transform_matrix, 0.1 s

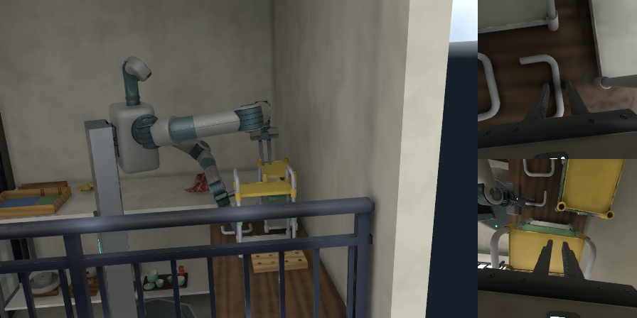R 602 -249 409, 5 -1 -100, 94 -34 5, 22. L 494 -104 17, 32 -11 -94, -33 -95 0, 38. Base. Camera -284 -1939 972, 39 88 -27, 91 -41 -5
right matrix: 0.344 0.938 0.047 0.602 0.939 -0.344 -0.015 -0.249 0.002 0.049 -0.999 0.409; gripper: 0.022
left matrix: 0.888 -0.325 0.325 0.494 -0.305 -0.946 -0.113 -0.104 0.344 0.001 -0.939 0.017; gripper: 0.038
base: 0.000 0.000 0.000

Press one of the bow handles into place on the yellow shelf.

right matrix: 0.344 0.938 0.047 0.602 0.939 -0.344 -0.017 -0.249 0.000 0.049 -0.999 0.408
left matrix: 0.888 -0.325 0.325 0.495 -0.305 -0.946 -0.114 -0.104 0.344 0.002 -0.939 0.017
